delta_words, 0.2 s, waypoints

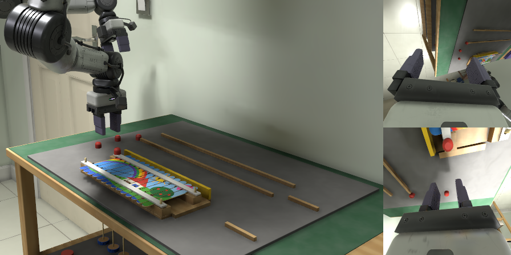R -222 401 1302, 0 100 0, -75 0 -66, 36. L -250 256 1704, 26 92 -31, 58 -40 -71, 94. Base. Camera 492, 0 29 96, 100 -1 0

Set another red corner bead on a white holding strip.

R left 42 down 3 away 72 tipaway 0 L right 1 tipaway 0 B500500500
